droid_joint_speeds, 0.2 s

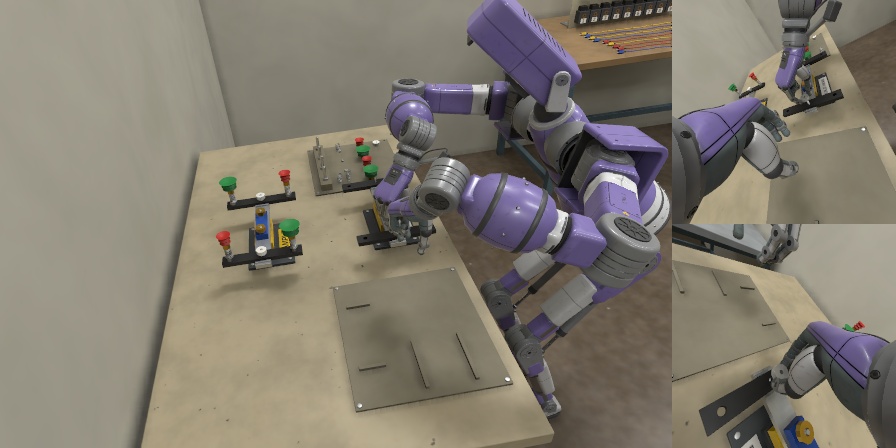R joints 125 24 -84 110 65 -72 54, 501 61 109, 0 0 -100, 82 57 0, 10, tips 17 28 124, 16 63 125, 6 45 62, -10 43 55. L joints 135 65 -82 95 118 -79 -35, 506 247 196, 0 0 -100, -38 93 0, 42, tips 15 -18 124, 24 -75 126, 6 -75 125, -10 -40 66. Torso joints 349. Base. Camera 706 982 825, -5 -80 -60, -99 13 -9

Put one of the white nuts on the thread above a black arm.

[-0.01, 0.02, 0.00, 0.03, -0.02, 0.00, 0.01, 1.00, 0.000, 0.000, 0.000, 0.000, 0.000, 0.000, 0.000, 0.000, 0.000, 0.000, 0.000, 0.000, 0.00, 0.00, 0.00, 0.00, 0.00, 0.00, 0.00, 0.57, 0.000, 0.000, 0.000, 0.000, 0.000, 0.000, 0.000, 0.000, 0.000, 0.000, 0.000, 0.000, 0.000, 0.000, 0.000, 0.00]
